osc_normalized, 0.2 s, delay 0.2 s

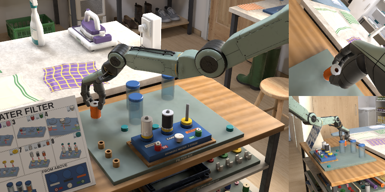R 739 425 103, 0 0 -100, 93 37 0, 32, tips 19 30 149, 31 80 150, 8 81 150, -13 50 70. Base. Camera -564 955 927, 75 -44 -49, -50 -87 0

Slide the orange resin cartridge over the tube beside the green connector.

[-0.071, -0.083, 0.190, 0.000, 0.000, 0.000, 0.72, 0.000, 0.007, -0.001, 0.000, 0.000, 0.000, 0.002, -0.008, 0.002, -0.006, 0.012, -0.004, 0.000, 0.000, 0.000]
